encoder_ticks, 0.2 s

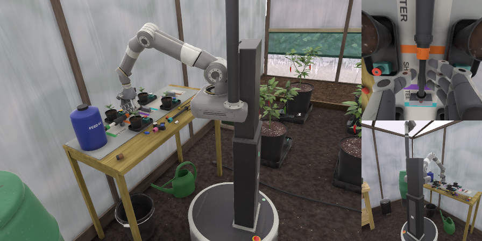R joints -10 55 -25 83 13 56 -26, 689 -72 59, 0 0 -100, 97 -24 0, 25, tips 0 -25 176, 30 24 178, 0 23 178, -30 24 178. Torso joints 858. Base. Camera -307 1228 794, 39 -79 -47, -92 -39 -11
1935,2670,1762,2998,2196,2687,1753,25,0,-25,176,30,24,178,0,23,178,-30,24,178,858,0,0,2048

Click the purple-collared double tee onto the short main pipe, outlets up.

1935,2670,1762,2997,2196,2687,1753,32,0,-29,176,30,27,178,0,27,178,-30,27,178,858,0,0,2048
